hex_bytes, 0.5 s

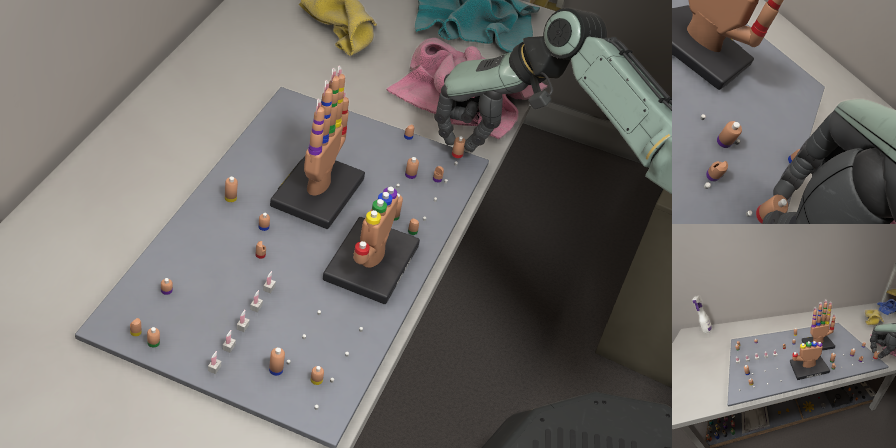R 315 1100 1374, 1 100 0, -92 1 40, 2, tips 19 41 148, 21 73 150, 8 53 82, -13 49 74. Base. Camera 1154, 7 69 72, 99 -10 0

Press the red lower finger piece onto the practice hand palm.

BCE85E52B800800800FEC8008008008008008008028027CC8008147CF800800800
